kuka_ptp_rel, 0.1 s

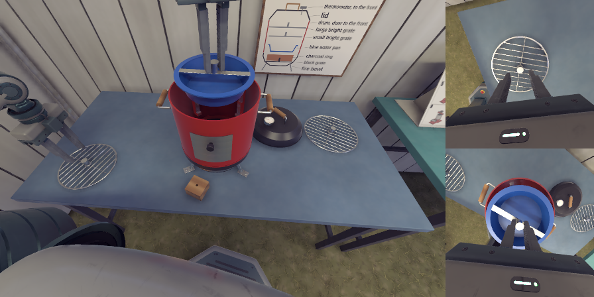R joints 123 -4 -92 77 -58 93 47, 506 156 382, 0 0 -100, 57 -82 0, 21. L joints 117 106 -114 115 84 -94 -70, 333 632 85, 0 0 -100, 98 17 0, 50. Torso joints 583. Camera 126 25 581, 59 17 -79, 28 -96 0

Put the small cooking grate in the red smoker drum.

R: PTP_REL {A1 -0.22, A2 0.01, A3 -0.15, A4 0.29, A5 -0.18, A6 -0.31, A7 0.15}
R: GRIP(0.0)
L: PTP_REL {A1 -0.11, A2 0.02, A3 -0.27, A4 0.05, A5 -0.15, A6 0.34, A7 0.05}
